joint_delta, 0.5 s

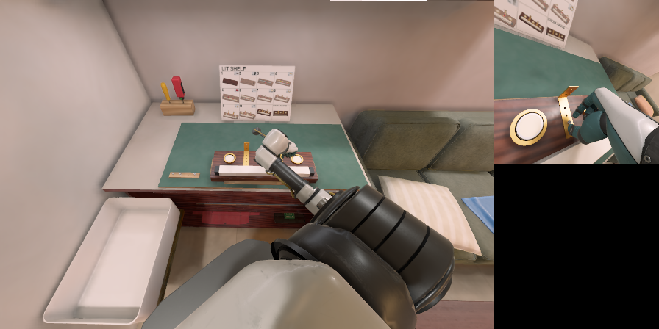R joints -2 33 101 -4 -93 82, 370 -498 82, 0 0 -100, 19 -98 0, 5, tips 15 32 125, 15 61 126, 6 44 74, -10 40 66, -21 39 59. Torso joints 416. Base. Head -38 52. Camera 53 -51 711, 48 -38 -79, -61 -79 0

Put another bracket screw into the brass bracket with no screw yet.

R517585604587383514503t500498500i499502500m500500500r500500500l500500500 B500500500 E500500
